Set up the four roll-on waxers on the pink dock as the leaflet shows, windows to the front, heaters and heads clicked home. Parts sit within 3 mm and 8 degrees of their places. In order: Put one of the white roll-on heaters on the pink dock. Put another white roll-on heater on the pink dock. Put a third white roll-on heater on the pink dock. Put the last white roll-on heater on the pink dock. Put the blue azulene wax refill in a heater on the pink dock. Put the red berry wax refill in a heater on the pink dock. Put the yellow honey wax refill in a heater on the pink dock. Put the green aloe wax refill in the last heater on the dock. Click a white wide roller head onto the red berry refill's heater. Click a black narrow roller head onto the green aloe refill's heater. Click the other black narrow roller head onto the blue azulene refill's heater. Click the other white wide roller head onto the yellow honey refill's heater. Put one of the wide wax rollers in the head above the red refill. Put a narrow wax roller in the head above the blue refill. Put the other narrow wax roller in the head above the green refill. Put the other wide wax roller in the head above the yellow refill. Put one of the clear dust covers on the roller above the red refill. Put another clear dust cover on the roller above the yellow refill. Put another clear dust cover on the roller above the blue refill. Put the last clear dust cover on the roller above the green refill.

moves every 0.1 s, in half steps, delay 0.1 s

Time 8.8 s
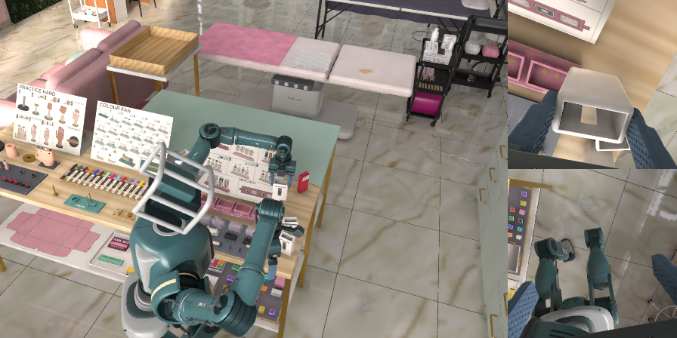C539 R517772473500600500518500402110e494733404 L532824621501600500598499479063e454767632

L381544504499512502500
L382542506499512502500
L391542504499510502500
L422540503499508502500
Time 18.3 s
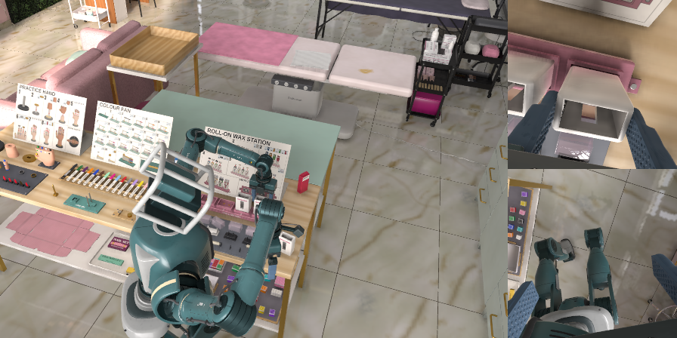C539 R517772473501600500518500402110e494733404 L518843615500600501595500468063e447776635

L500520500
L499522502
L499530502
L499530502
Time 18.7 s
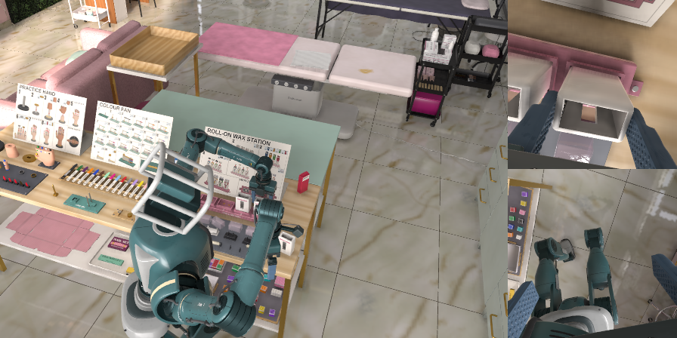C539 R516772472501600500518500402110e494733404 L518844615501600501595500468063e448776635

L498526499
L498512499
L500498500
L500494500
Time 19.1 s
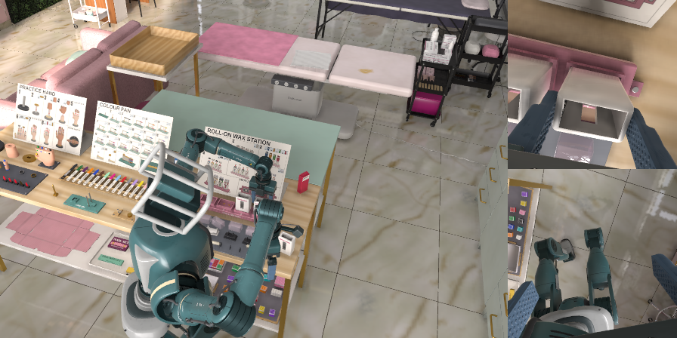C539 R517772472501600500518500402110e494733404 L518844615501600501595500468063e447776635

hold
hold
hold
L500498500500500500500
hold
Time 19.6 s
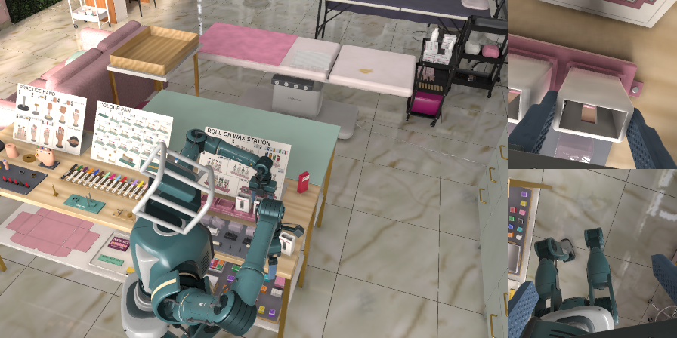C539 R517772473501600500518500402110e494733404 L518844615501600501595500468063e447776635

hold
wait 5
L500500500500500500510
hold
hold
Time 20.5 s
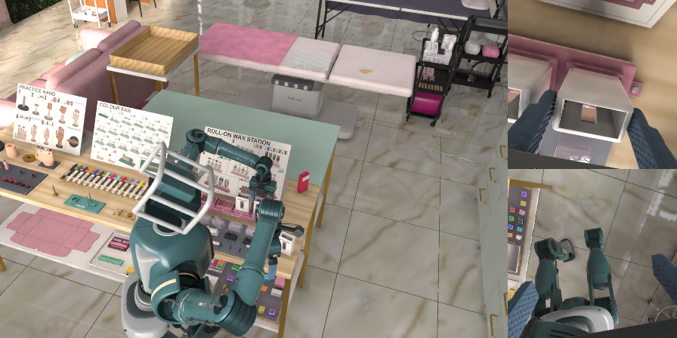C539 R517772473501600500518500402110e494733404 L518844615501600501595499468073e447776635

hold
hold
L500482497
L501454496
L514436475500502500500
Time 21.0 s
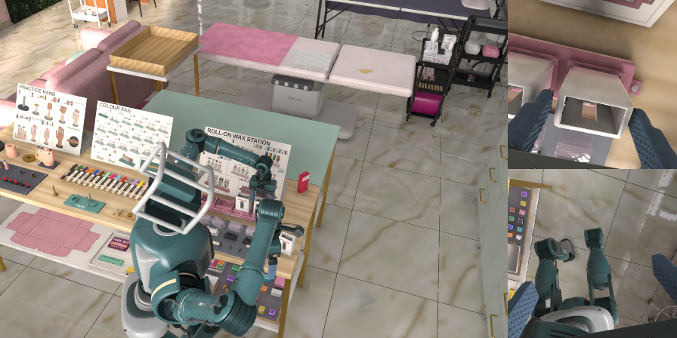C539 R517772473501600500518500402110e494733404 L518840615501600501595499468073e447776635

L531440443500508500504
L547464412499512502500
L553496397499512502500e587464466
L557518390500514500500
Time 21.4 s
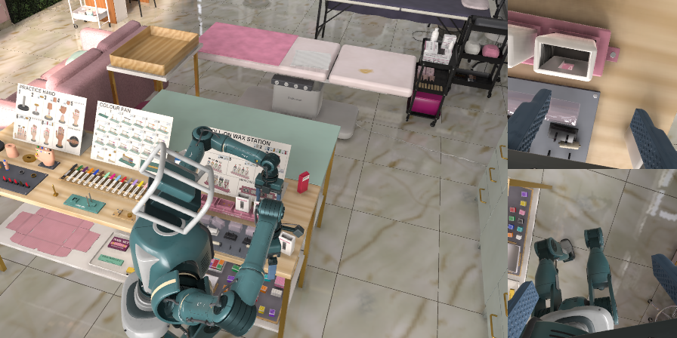C539 R517772473501600500518500402110e494733404 L527832599500600501592500461077e460769630

L557522390500514500504
L557522390498514499500
L557522393498514499500
L546526414498512499500
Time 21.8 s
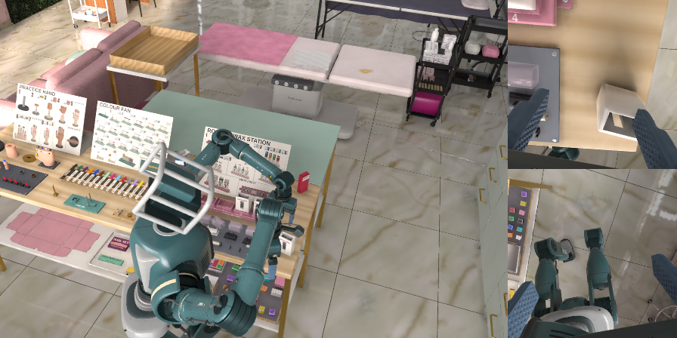C539 R517772473501600500518500402110e494733404 L539837576500600501588500452081e480767619

L529530442498508499500
L515524471e524504478
L507512490
hold
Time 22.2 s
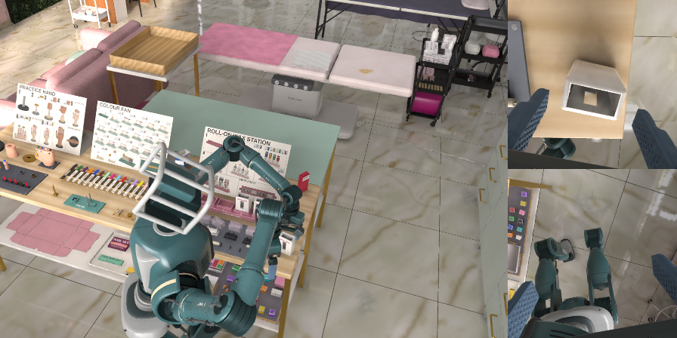C539 R517772473501600500518500402110e494733404 L544841568501600500586500449081e487768613

hold
L499502502
L499516502
L499532502
L499542502
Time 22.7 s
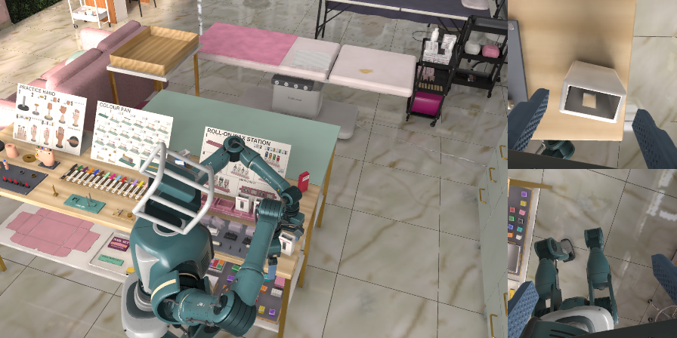C539 R517772473501600500518500402110e494733404 L544846568501600500586499449081e487770613

L499538502500500500473
L500522500
hold
hold
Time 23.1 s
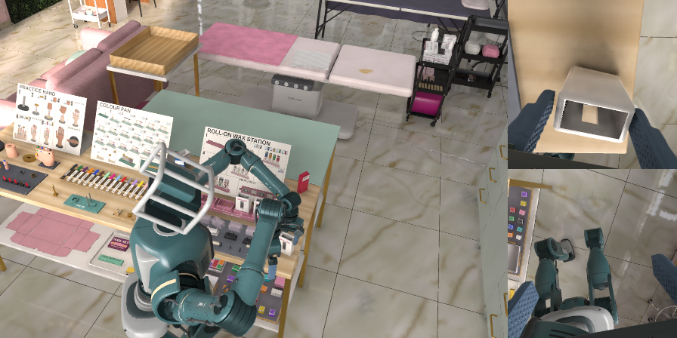C539 R517772473501600500518500402110e494733404 L544850568501600500586499449064e488772613

hold
hold
L500496500
L500474500
L500446500
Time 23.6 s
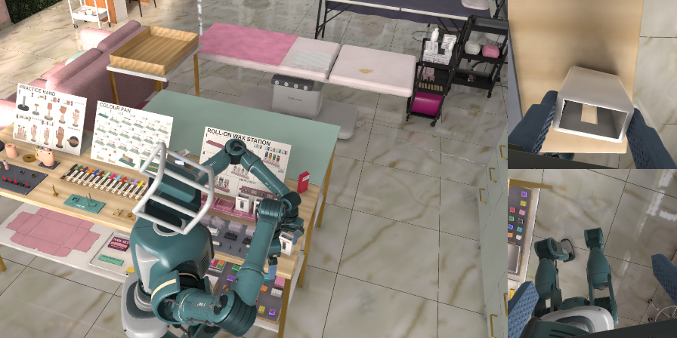C539 R517772473501600500518500402110e494733404 L544848568501600500586499449063e488772613

L499414502
L495394504502502501500e480452503
L477392517500506500500e462450516
L453406535500508500500
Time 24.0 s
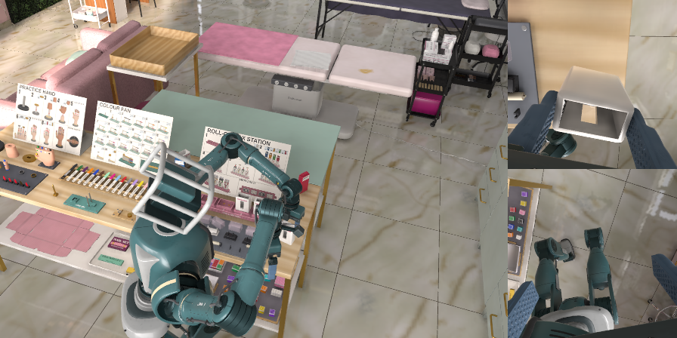C539 R517772472500600500518500402110e494733404 L542828570501600500585499447063e483763615

L427446552500512500500
L410482565500516503500
L404508570500518503500
L404520570499518502500
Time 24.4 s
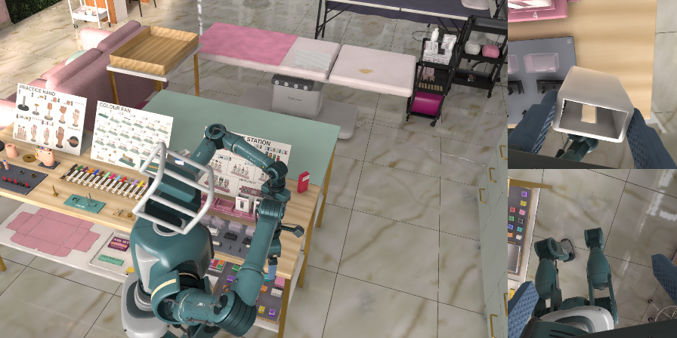C539 R517772473500600500518500402110e494733404 L522822584501600500578499437063e464764627

L407534565500516500500
L419544556502514501500
L449550534500510503500
L479550514
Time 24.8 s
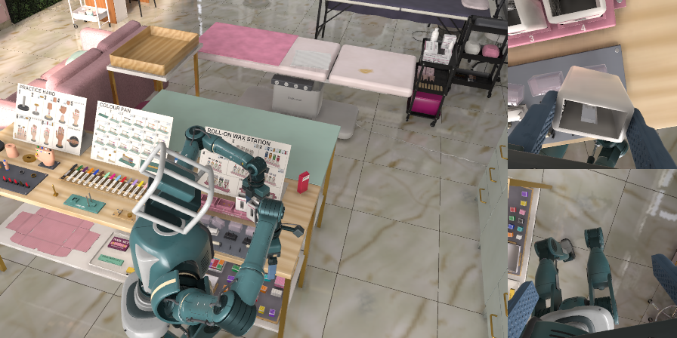C539 R516772473501600500518500402110e494733404 L508830593501600500572499431063e446774635

L495532504
L499512502
hold
hold
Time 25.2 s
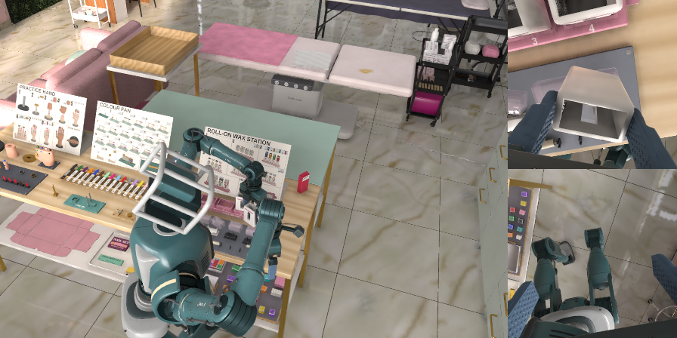C539 R517772473501600500518500402110e494733404 L507834593500600500572500431063e445775635

B500500501
B496503510
B490507527
B484511545
B479514557
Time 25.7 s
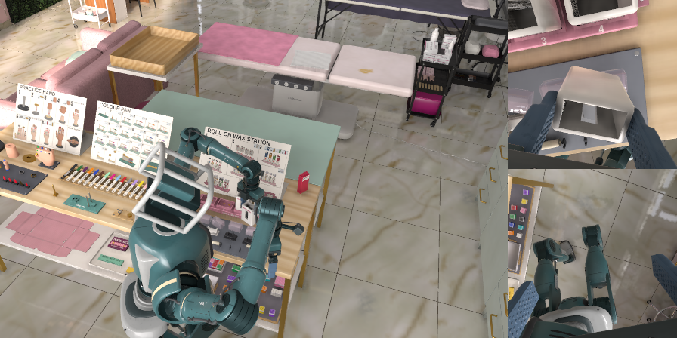C539 R515772480500600500524500403110e496733410 L497834600500600500577500436063e432775637

B477516563
B478516561
B481513552
B487509537
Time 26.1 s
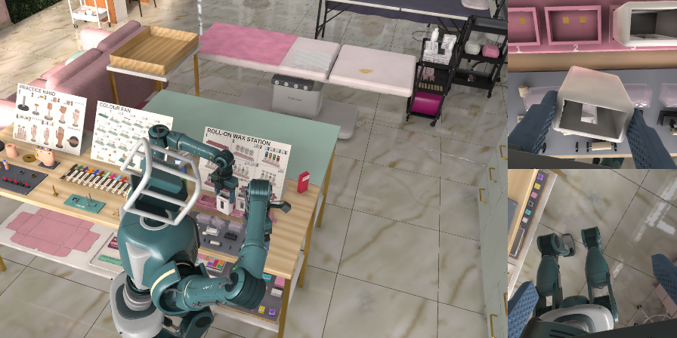C539 R507772498501600500539499408110e501733427 L471834613501600500586499449063e398775639

B494504518
hold
hold
hold
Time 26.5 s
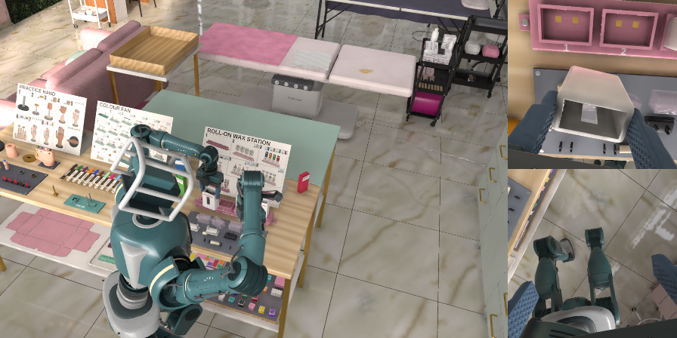C539 R505772502501600500544500410110e501733430 L463834616500600500588500453063e392775639

hold
hold
hold
L519502515500494500500
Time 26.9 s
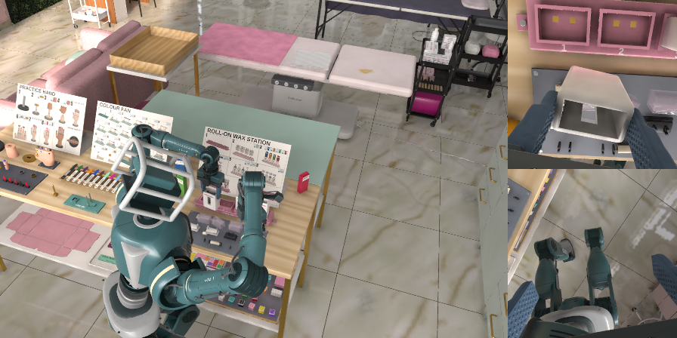C539 R505772502501600500544500410110e501733430 L463834616500600500588500453063e392775639

L538504532500488500500
L558506549500482500500
L567510557501480498500
L556518545501484498500
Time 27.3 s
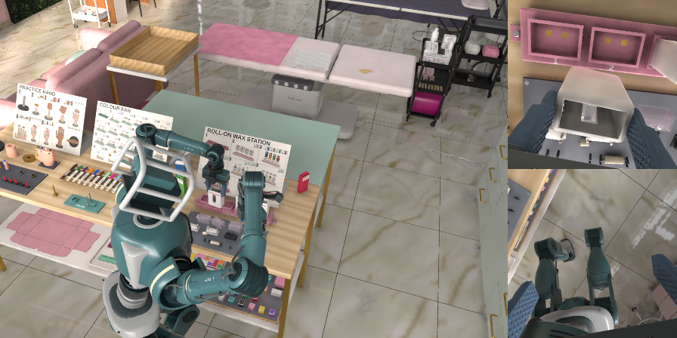C539 R505772502501600500544500410110e501733430 L474836625500600500593500464063e400774639

L533524526501490498500
L514518511
hold
hold
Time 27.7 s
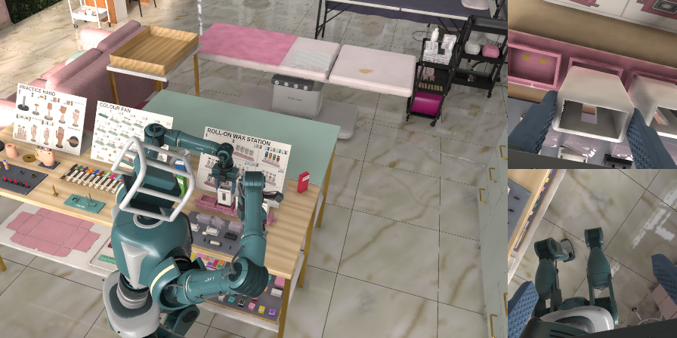C539 R505772502501600500544500410110e501733430 L478839629501600500595499468063e404774639

L500498500
hold
L500504500
L498510499502498501500
L498512499
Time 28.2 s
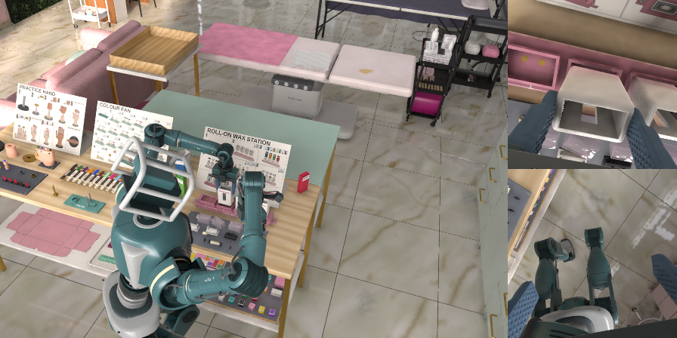C539 R505772502501600500544500410110e501733430 L478841629500600501595500469063e405774639

L500512500500500500500
L500514500e503498500
L500518500
L501518498
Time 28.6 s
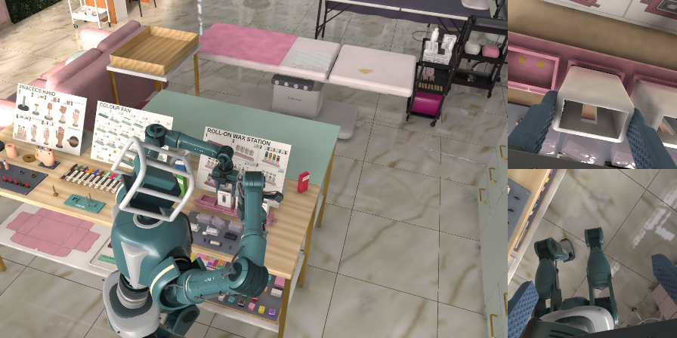C539 R505772502501600500544500410110e501733430 L478844629501600501595500468063e405775640

L500520500
L500520500
L500528500
L499530502
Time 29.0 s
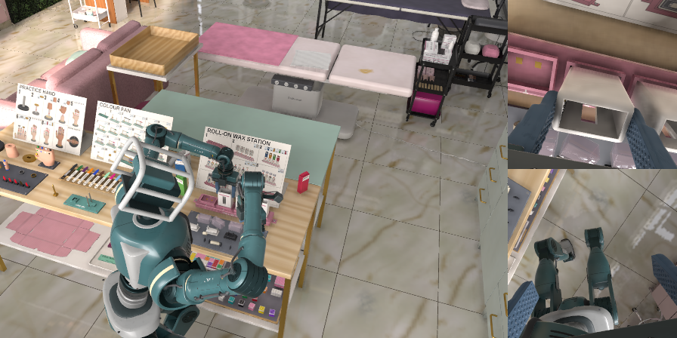C539 R504772502501600500544500410110e501732430 L478845629501600501595500469063e406775640

L498524499
L498510499
L498496499
L498494499
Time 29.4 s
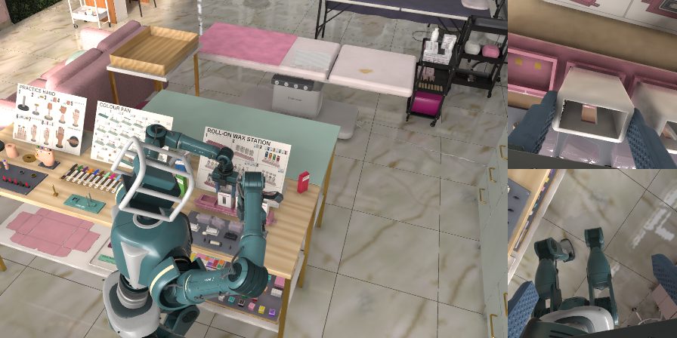C539 R505772502500600500544500410110e501733430 L478845629501600501595500469063e405775640

hold
hold
hold
L500498500500500500500
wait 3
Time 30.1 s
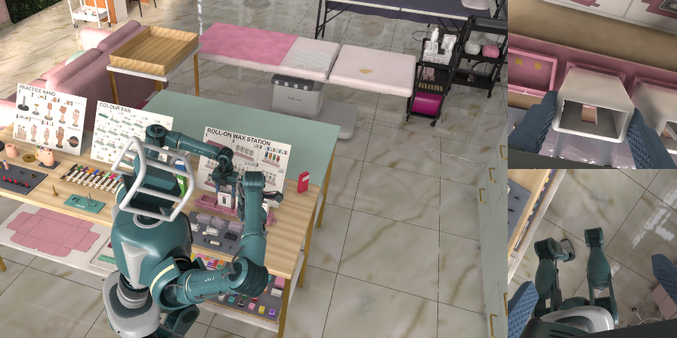C539 R505772502501600500544500410110e501733430 L478845629501600501595500469063e405775640

L498500499500500500510
hold
hold
hold
L500498500
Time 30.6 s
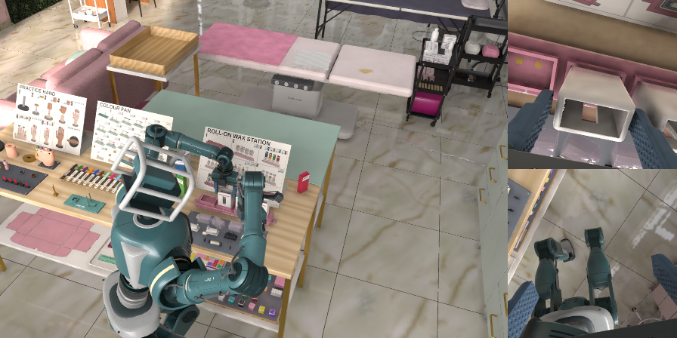C539 R505772502501600500544500410110e501733430 L478844629501600501595500469073e405775640

L500474500
L498442503500498500500
L479420521500486500500
L456416544500472500500
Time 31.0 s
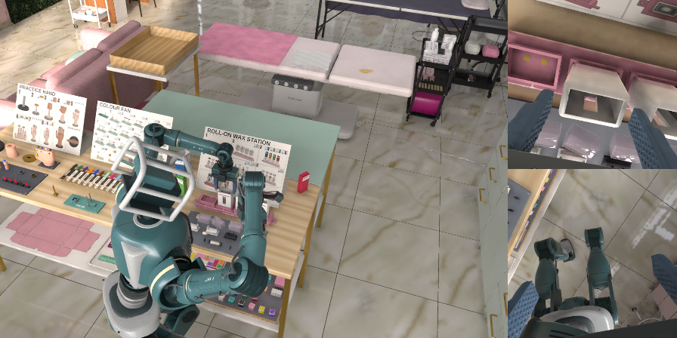C539 R505772502501600500544500410110e501733430 L476834630501600501596499472073e402773639

L431440568500460500500
L413472584499450502500
L404494593499444502500
L405500594500442500500
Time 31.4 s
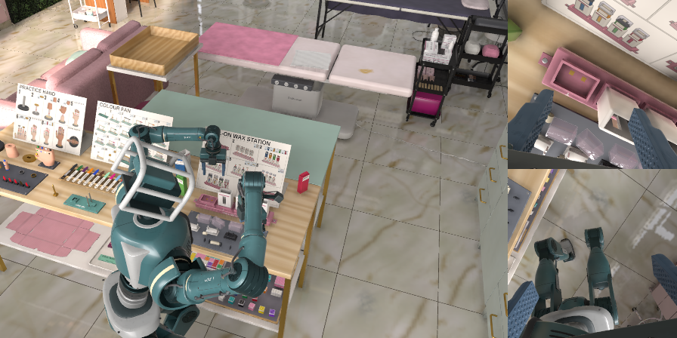C539 R505772502501600500544500410110e501733430 L456826649501600500599499511073e385778638

L404502595502442501500
L403502594502444501500
L404500593502444501500
L404500595502444501500
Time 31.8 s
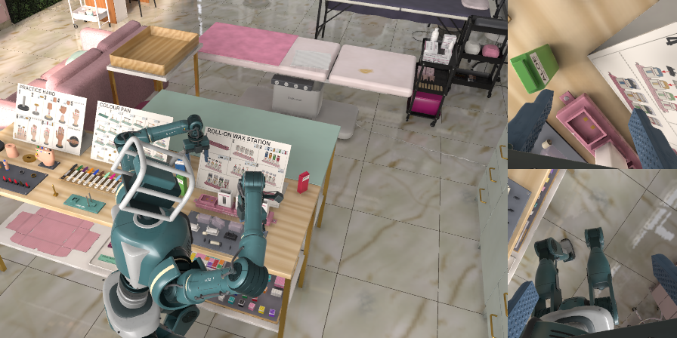C539 R505772502501600500544500410110e501733430 L438826666501600501589499546073e372784634

L413500600500448503500
L426502607500454503500
L452500615502470501500
L480500618502486501500
